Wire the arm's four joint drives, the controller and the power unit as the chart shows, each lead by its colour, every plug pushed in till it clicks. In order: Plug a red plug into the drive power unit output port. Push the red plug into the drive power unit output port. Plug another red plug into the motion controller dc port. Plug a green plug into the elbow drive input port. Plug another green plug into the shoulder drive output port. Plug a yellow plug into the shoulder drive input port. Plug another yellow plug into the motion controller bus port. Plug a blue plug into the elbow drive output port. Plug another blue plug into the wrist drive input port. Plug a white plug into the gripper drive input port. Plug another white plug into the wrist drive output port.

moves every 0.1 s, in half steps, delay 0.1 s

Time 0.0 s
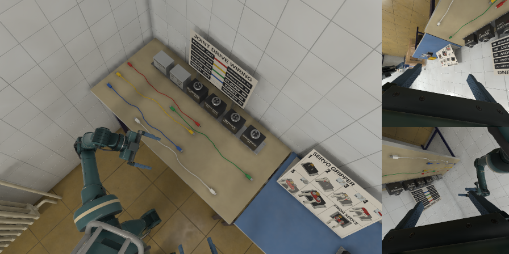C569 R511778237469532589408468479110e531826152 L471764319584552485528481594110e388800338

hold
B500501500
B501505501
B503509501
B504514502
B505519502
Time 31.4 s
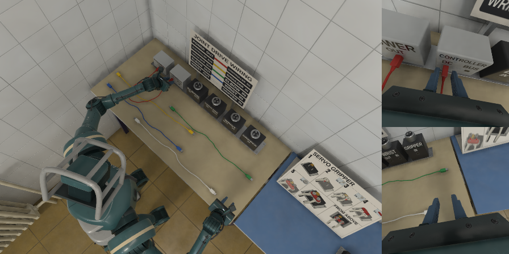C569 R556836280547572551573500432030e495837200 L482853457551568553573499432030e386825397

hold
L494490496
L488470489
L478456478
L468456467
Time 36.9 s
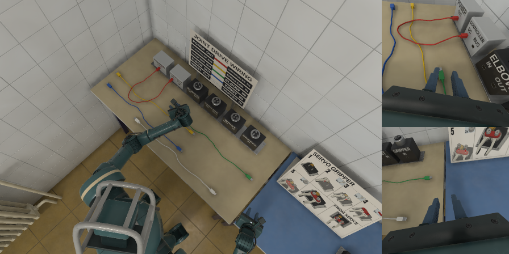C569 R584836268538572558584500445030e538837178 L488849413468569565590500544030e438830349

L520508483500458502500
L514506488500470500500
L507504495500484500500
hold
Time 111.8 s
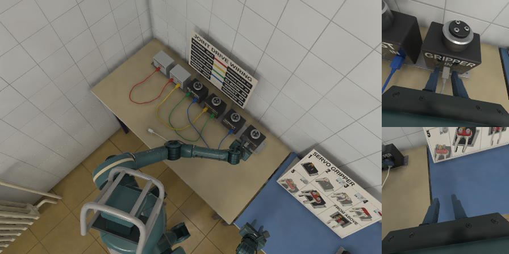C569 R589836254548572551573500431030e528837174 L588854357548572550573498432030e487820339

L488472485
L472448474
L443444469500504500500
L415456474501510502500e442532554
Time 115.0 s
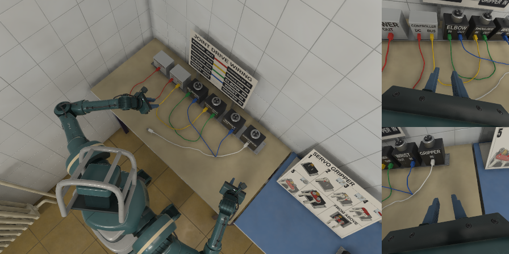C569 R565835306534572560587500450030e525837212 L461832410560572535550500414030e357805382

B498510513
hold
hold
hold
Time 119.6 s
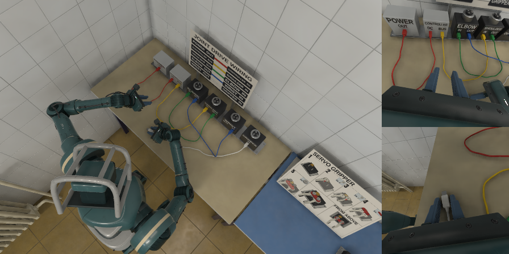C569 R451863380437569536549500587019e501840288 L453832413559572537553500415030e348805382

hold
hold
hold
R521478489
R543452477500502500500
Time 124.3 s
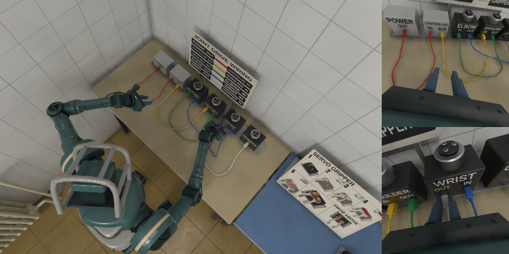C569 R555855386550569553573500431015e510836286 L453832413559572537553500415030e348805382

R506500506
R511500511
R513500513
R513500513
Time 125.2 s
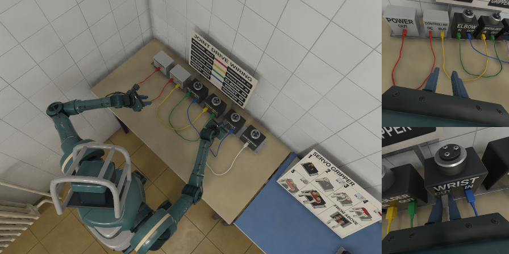C569 R557855388550569552572500431015e511834288 L453832413559572537553500415030e348805382

hold
hold
R504500504
R500500498
R498500498
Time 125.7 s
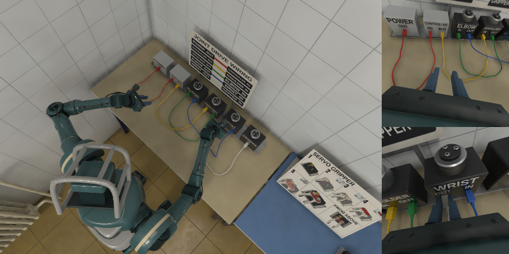C569 R557855388550569552572500431015e511834288 L453832413559572537553500415030e348805382

hold
hold
R498500498500500500515
hold
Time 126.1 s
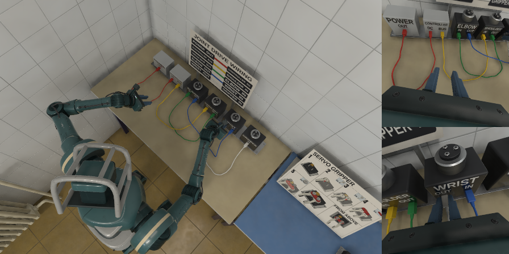C569 R557855388550568553572500431015e511834288 L453832413558572537553500415030e348805382

hold
hold
R500496498
R489476489
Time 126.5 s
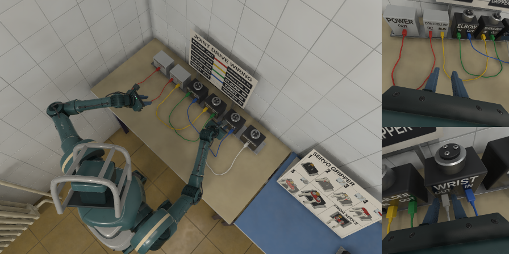C569 R556855387550568553573500431030e510835287 L453832413559572537553500415030e348805382

R477456477
R457448457e502520472
R442454438
R429462426
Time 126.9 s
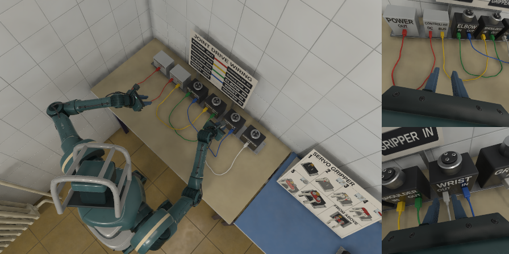C569 R552848382550568553573500431030e511837284 L453832413559572537553500415030e348805382

R425470427
R429474428
R438476436
R451480449
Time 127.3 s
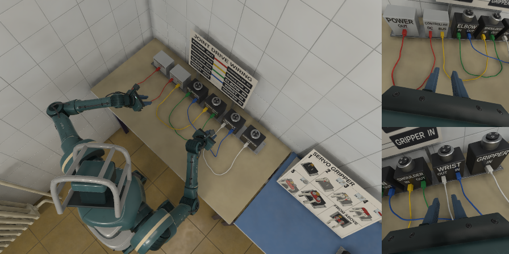C569 R537841367550568553573500431030e507845275 L453832413559572537553500415030e348805382

R466488464
R483496481
hold
R498500500
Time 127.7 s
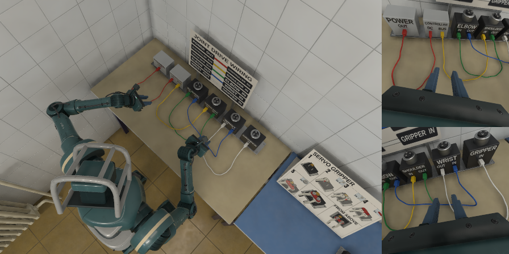C569 R529838359550568553573500431030e505847271 L453832413559572537553500415030e348805382

hold
hold
hold
hold
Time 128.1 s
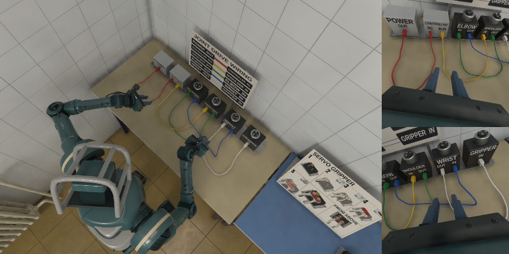C569 R529838359550568553572500431030e505847272 L453832413559572537553500415030e348805382

hold
hold
hold
hold
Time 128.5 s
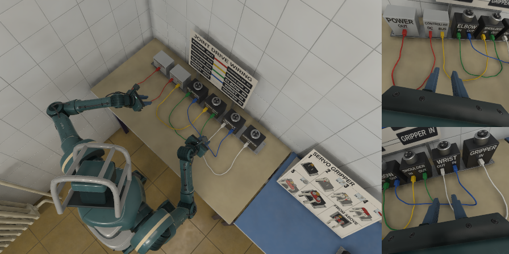C569 R529838359550568553572500431030e505847272 L453832413559572537553500415030e348805382

hold
hold
hold
hold
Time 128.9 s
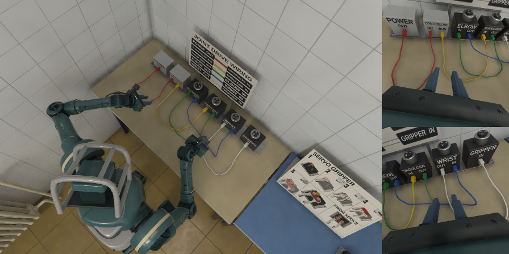C569 R529838359550568553572500431030e505847272 L453832413559572537553500415030e348805382

done
